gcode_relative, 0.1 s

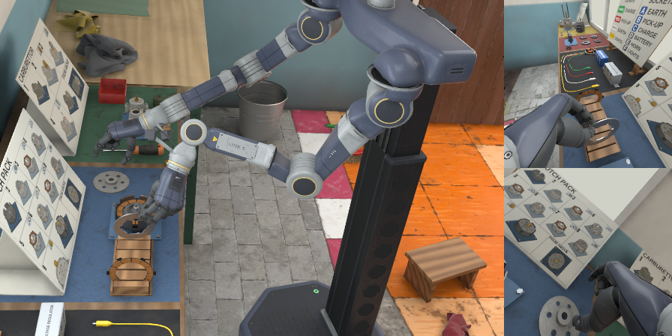R 660 -237 93, 39 -2 -92, 92 -4 40, 47, tips 15 4 124, 15 89 124, 6 44 74, -10 40 66, -21 39 60. L 620 94 147, 49 -19 -85, -15 -98 13, 0, tips 15 -41 124, 23 -53 125, 6 -52 125, -10 -42 57, -21 -41 52. Base. Camera 851 1349 1233, -30 -75 -59, -95 30 10

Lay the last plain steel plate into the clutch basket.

T1 G91 G1 X0.0 Y0.0 Z0.0 A0.0 B0.0 C0.0 S47.6
T2 G91 G1 X-2.0 Y-5.7 Z2.0 A-3.4 B0.1 C1.7 S0.0
